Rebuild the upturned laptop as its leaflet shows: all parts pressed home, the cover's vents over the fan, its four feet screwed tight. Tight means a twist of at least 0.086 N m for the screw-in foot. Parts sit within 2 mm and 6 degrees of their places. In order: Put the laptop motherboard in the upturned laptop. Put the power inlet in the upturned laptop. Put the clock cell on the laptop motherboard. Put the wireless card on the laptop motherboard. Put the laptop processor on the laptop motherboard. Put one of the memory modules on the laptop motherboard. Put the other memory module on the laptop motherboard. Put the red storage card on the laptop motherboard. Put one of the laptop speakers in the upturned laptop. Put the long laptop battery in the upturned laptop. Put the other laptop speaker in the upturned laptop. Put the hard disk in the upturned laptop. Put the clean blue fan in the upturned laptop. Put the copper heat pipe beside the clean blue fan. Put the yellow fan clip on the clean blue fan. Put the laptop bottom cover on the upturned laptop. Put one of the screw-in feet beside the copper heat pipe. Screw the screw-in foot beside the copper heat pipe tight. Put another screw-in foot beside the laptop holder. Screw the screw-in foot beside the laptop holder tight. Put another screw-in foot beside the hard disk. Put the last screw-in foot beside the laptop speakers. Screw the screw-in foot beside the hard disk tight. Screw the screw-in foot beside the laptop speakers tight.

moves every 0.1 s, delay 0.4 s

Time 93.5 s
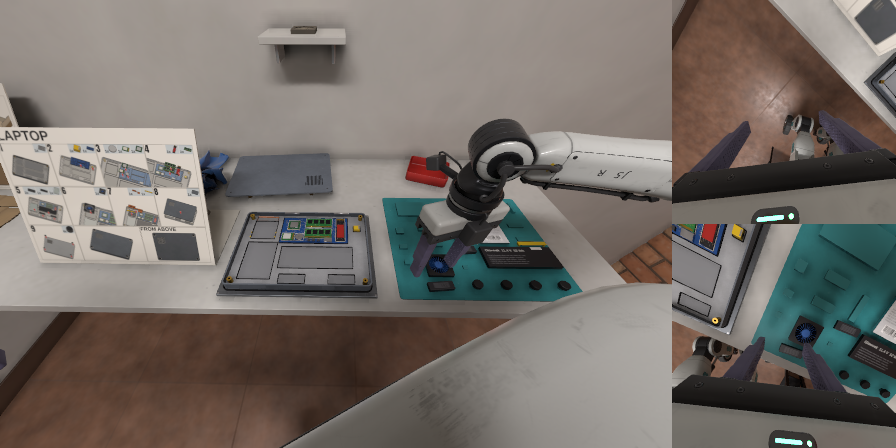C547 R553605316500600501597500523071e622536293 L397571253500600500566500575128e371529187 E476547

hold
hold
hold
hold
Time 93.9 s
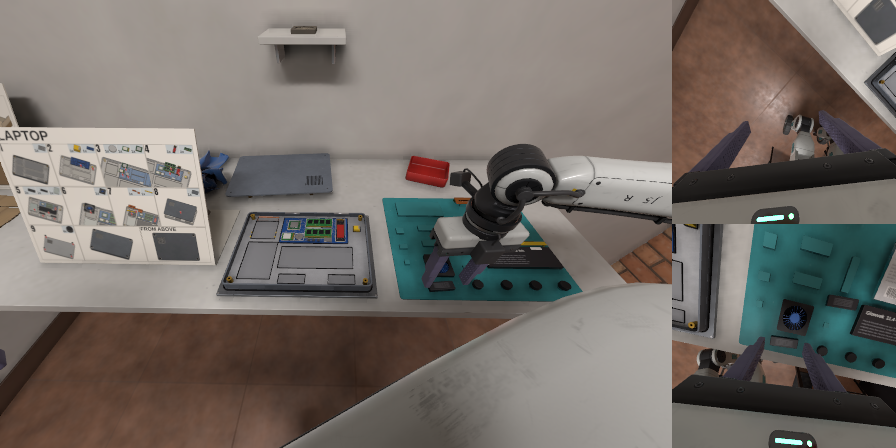C547 R558610312500600500600500507071e628536284 L397571253500600500566500575128e371529187 E476547

R500508500
R500515500
R500513500
R500508500
R500504500
hold
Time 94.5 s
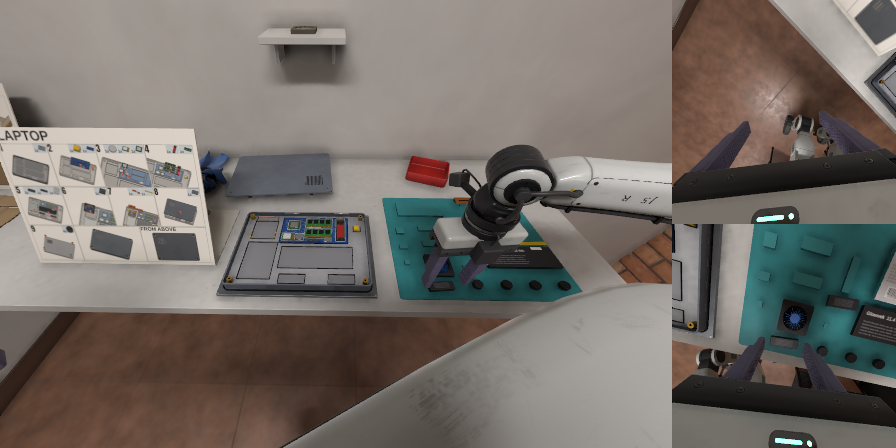C547 R558611312500600500600500508071e627536285 L397571253500600500566500575128e371529187 E476547

hold
R500500500500500500481
hold
hold
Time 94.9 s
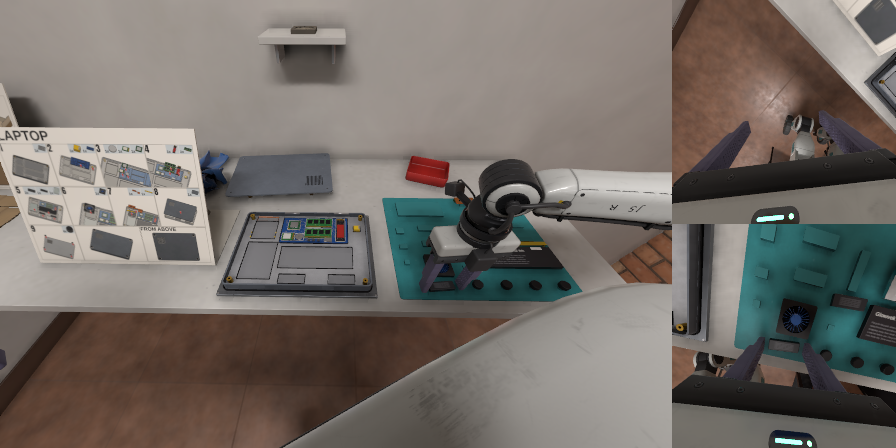C547 R558616312500600500600500508071e627536285 L397571253500600500566500575128e371529187 E476547

hold
hold
hold
R500500500500500500495
hold
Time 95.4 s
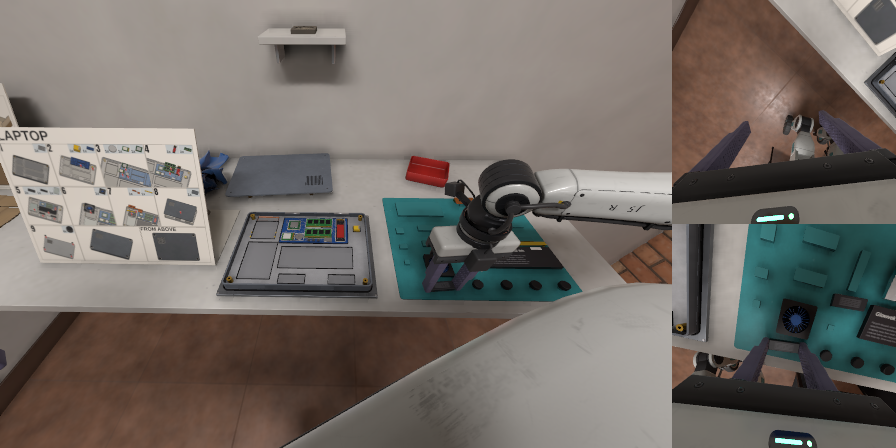C547 R558616312500600500600500508055e627536285 L397571253500600500566500575128e371529187 E476547

hold
R500490500
R498480500
R487474501
R473474501
R457482502499501500500e470497548
R444492503499502500500e455497559
R438498503500502500500e445498558
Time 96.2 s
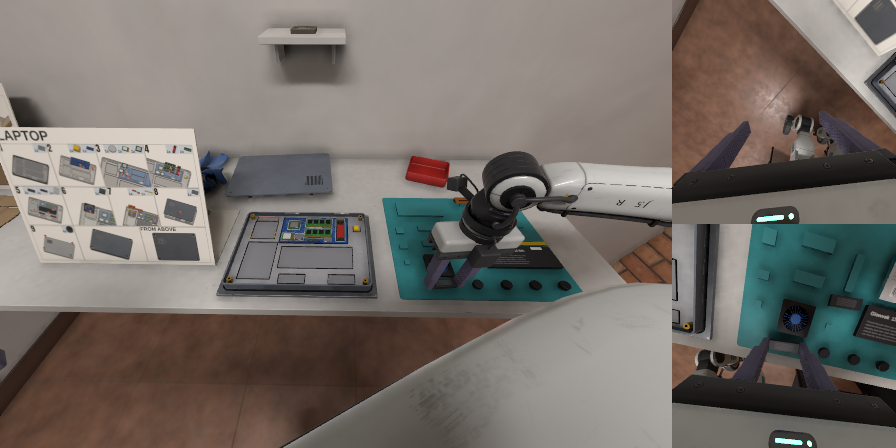C547 R557611312500600501600500508055e627536285 L397571253500600500566500575128e371529187 E476547

R437500502500502501500e441500549
R437500502500502501500e439499540
R437500502500502501500e438499532
R437500502501502501500
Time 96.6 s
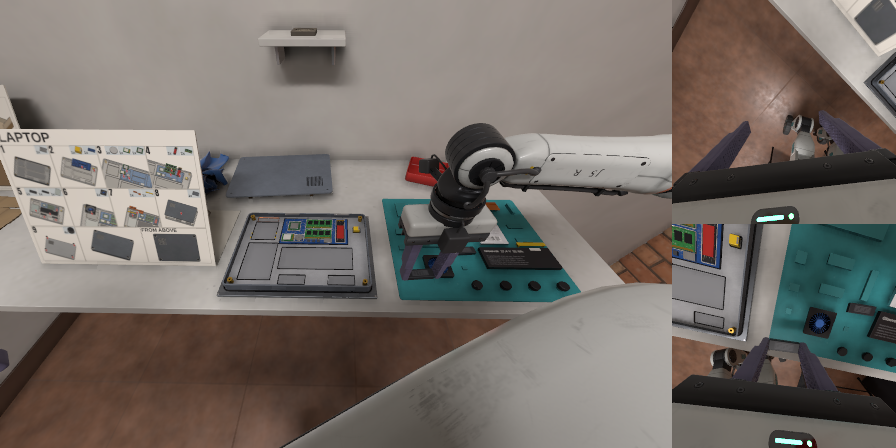C547 R540604313501600500600499506055e614536304 L397572253500600500566500575128e371529187 E476547

R437501502501502501500
R438501503500502502500
R440503503500502502500
R451508502501502501500
